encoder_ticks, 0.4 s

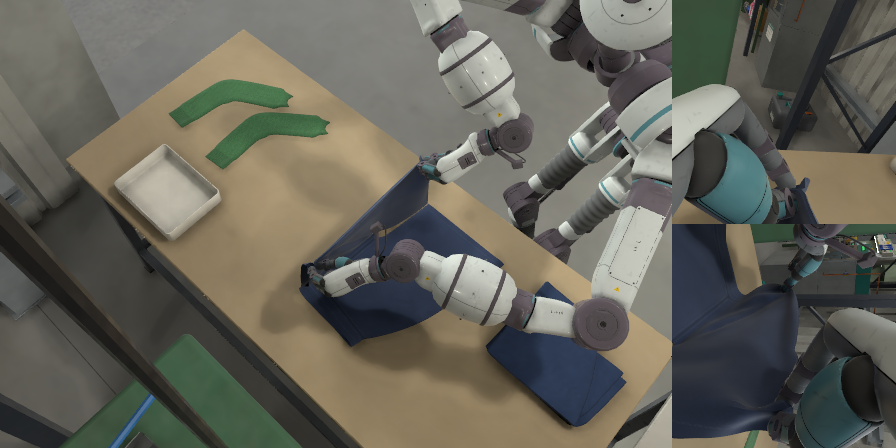R joints 144 14 -117 134 57 -102 75, 563 -30 275, 33 -70 -63, 90 43 -1, 0, tips 22 47 152, 25 68 154, 9 56 79. L joints 87 43 -67 94 34 -43 105, 915 98 172, 33 -69 -64, -90 -43 0, 0, tips 20 -47 152, 25 -67 154, 9 -55 79. Torso joints 453. Base. Camera 1100 779 1677, -16 -46 -88, -93 37 -2
3688,2213,714,3577,2692,885,2900,0,22,47,152,25,68,154,9,56,79,3036,2532,1283,3117,2439,1563,3240,0,20,-47,152,25,-67,154,9,-55,79,453,0,0,2048

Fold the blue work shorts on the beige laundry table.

3666,2145,701,3557,2701,876,2955,0,25,78,138,31,37,138,9,56,79,3011,2550,1287,3122,2421,1587,3252,0,25,-80,138,31,-34,137,9,-55,79,453,0,0,2048
